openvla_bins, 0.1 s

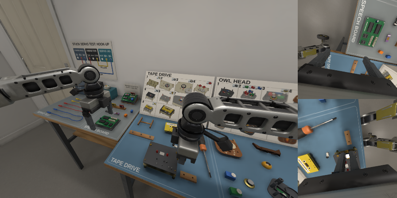R 114 203 343, 0 87 49, -33 46 -83, 14. L -212 90 454, 0 87 49, 33 -46 82, 102. Base. Camera 432, 0 -87 -49

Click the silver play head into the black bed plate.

110 128 128 128 128 128 0 128 128 128 128 128 128 236 128 128 128
